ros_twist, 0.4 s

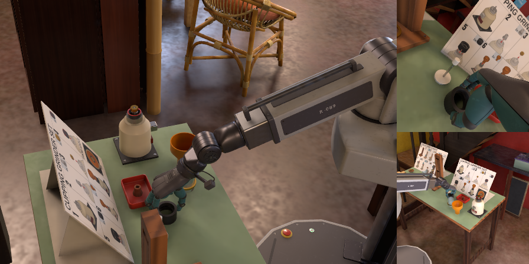R 544 347 33, 0 0 -100, 82 57 0, 52, tips 15 13 122, 24 80 123, 6 80 123, -9 30 74, -17 31 64. Camera 229 1256 1132, 19 -74 -64, -95 -30 6

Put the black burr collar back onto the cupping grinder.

twist: {linear: {x: 0.018, y: -0.020, z: 0.131}, angular: {x: -0.01, y: 0.00, z: 0.30}}
gripper: {position: 0.037}
thumb: {thumb_x: 0.000, thumb_y: 0.000, thumb_z: 0.000}
index: {index_x: 0.000, index_y: 0.000, index_z: 0.000}
middle: {middle_x: 0.000, middle_y: 0.000, middle_z: 0.000}
ring: {ring_x: 0.001, ring_y: -0.003, ring_z: -0.010}
little: {little_x: -0.001, little_y: -0.002, little_z: -0.009}
